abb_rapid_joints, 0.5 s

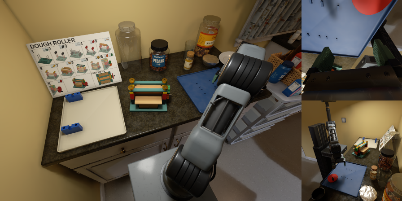R joints 53 36 75 3 79 12, 372 -399 102, -7 17 -98, -92 -40 -1, 93. Torso joints 520. Base. Camera 12 142 602, 59 -20 -78, -32 -95 0
MoveAbsJ [53.0,35.9,75.5,2.8,78.8,12.3], vmax, fine, tool0;
g_MoveTo 93.4;
Set_torso [519.6];
Set_base [0.0,0.0,0.0];

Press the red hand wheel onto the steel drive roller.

MoveAbsJ [57.6,35.2,77.2,0.7,60.4,-3.4], vmax, fine, tool0;
